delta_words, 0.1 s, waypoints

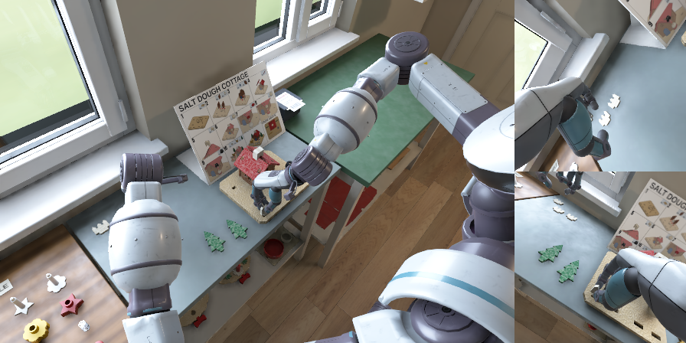R 83 864 605, 1 99 -14, -78 10 61, 2, tips 24 51 152, 29 74 153, 5 71 152. L -287 814 530, -12 95 -30, 48 -21 -85, 33, tips 23 -22 138, 23 -95 140, 9 -55 93. Base. Camera 926, 5 75 66, 100 -6 0

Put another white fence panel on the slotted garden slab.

R tipaway 0 close 2t502520492i500488495m501492496 L left 11 down 2 away 1 tipaway 1 ccw 10 tipright 1 open 1t500501500i500499500m500500500 B499500500
